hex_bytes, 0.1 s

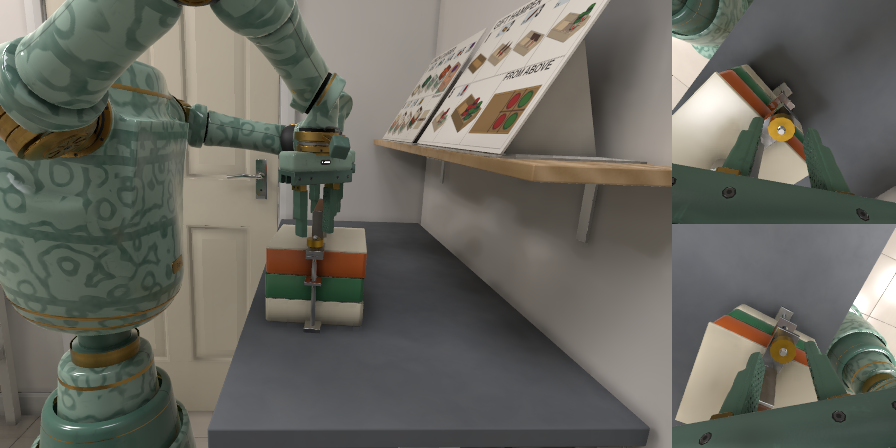R -28 154 652, 1 100 0, -79 1 -61, 42. L -15 158 858, 0 100 0, 83 0 56, 42. Base. Camera 335, 1 22 98, 100 -4 0

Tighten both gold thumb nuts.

80380178C7FB7F66669DB8017FE7847FF7FD66B9DB800800800
